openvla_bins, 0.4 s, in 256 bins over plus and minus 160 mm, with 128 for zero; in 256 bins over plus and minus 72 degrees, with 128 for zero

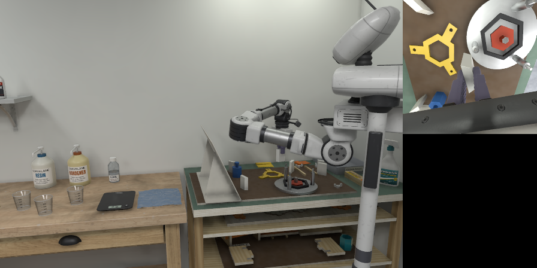R 400 84 1577, 3 98 22, 39 19 -90, 14. Base. Camera 1416, -3 -98 -21

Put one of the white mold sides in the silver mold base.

151 158 106 128 129 128 25 128 128 128
